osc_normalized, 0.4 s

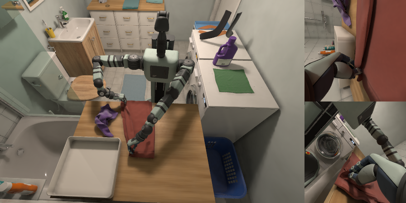R 308 -262 850, -5 38 -92, -11 92 38, 0, tips 11 29 103, 18 39 104, 3 38 106, -11 38 102. L 703 -109 845, 56 6 -83, -11 99 0, 0, tips 15 -36 104, 18 -49 105, 3 -40 106, -10 -38 102. Base. Camera 973 63 1821, -58 -8 -81, -14 99 0

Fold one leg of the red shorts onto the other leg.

[0.000, 0.000, 0.000, 0.000, 0.000, 0.000, -0.02, -0.030, -0.328, 0.128, 0.016, 0.293, 0.080, -0.008, 0.234, 0.042, 0.003, 0.134, 0.001, 0.002, -0.002, -0.001, 0.000, 0.000, 0.000, -0.27, -0.037, 0.408, 0.136, 0.002, -0.265, 0.061, -0.006, -0.241, 0.042, -0.001, -0.148, -0.004, 0.000, 0.000, 0.000]
